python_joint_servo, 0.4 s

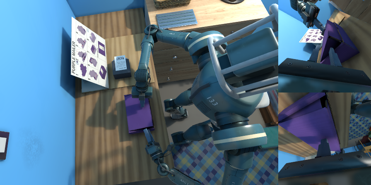R joints 65 43 -73 120 -102 70 -7, 393 -53 911, 8 46 -88, -98 18 0, 0. L joints 10 54 -37 110 -43 38 -166, 392 102 894, 24 -96 -11, -31 3 -95, 33. Torso joints 377. Base. Camera 407 212 1822, -1 -35 -94, -99 15 -5
right.servo_j([1.137, 0.757, -1.273, 2.091, -1.784, 1.230, -0.125])
right.gripper.move(0.000)
left.servo_j([0.179, 0.943, -0.648, 1.920, -0.748, 0.661, -2.898])
left.gripper.move(0.033)
torso.move(0.377)
base.move(0.000, 0.000, 0.000)

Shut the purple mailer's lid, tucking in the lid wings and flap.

right.servo_j([1.078, 0.764, -1.311, 2.095, -1.860, 1.182, -0.125])
left.servo_j([0.326, 1.049, -0.703, 1.916, -0.847, 0.682, -2.526])
left.gripper.move(0.080)
